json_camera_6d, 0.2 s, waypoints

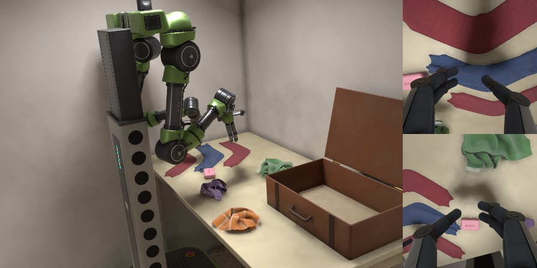R 147 19 1904, 24 89 38, 14 35 -93, 30, tips 0 -24 145, 12 23 146, -12 23 146. L -13 50 2120, 11 94 32, 19 -34 92, 42, tips 0 30 145, 12 -29 147, -12 -29 147. Base. Camera 815, -9 -95 -31
{"right": {"position": [0.147, 0.019, 1.904], "rotation": [0.959, -0.280, 0.039, 0.141, 0.353, -0.925], "gripper": 0.030, "thumb": [0.000, -0.024, 0.145], "index": [0.012, 0.023, 0.146], "middle": [-0.012, 0.023, 0.146]}, "left": {"position": [-0.013, 0.050, 2.120], "rotation": [-0.977, 0.038, 0.211, 0.186, -0.340, 0.922], "gripper": 0.042, "thumb": [0.000, 0.030, 0.145], "index": [0.012, -0.029, 0.147], "middle": [-0.012, -0.029, 0.147]}, "base": [0.000, 0.000, 0.000]}

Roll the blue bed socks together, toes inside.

{"right": {"position": [0.147, 0.019, 1.904], "rotation": [0.959, -0.280, 0.039, 0.141, 0.353, -0.925], "gripper": 0.030, "thumb": [0.000, -0.025, 0.146], "index": [0.012, 0.023, 0.146], "middle": [-0.012, 0.023, 0.146]}, "left": {"position": [-0.012, 0.084, 2.076], "rotation": [-0.933, -0.020, 0.360, 0.346, -0.329, 0.879], "gripper": 0.041, "thumb": [0.000, 0.030, 0.145], "index": [0.012, -0.029, 0.147], "middle": [-0.012, -0.029, 0.147]}, "base": [0.000, 0.000, 0.000]}
